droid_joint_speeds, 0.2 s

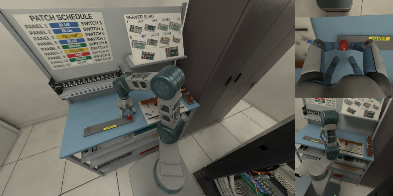R joints 24 -58 5 116 0 59 -11, 480 112 91, 0 0 -100, 71 71 0, 50, tips 0 -34 158, 34 0 158, 0 34 157, -34 0 157. Torso joints 550. Base. Camera 16 134 675, 67 -25 -70, -35 -94 0

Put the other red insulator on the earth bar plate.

[0.05, 0.06, -0.15, -0.12, 0.00, 0.27, -0.10, 0.72, 0.000, 0.023, -0.004, -0.033, 0.000, -0.008, 0.000, -0.028, -0.005, 0.030, 0.000, -0.006, 0.000, 0.000, 0.000, 0.00]
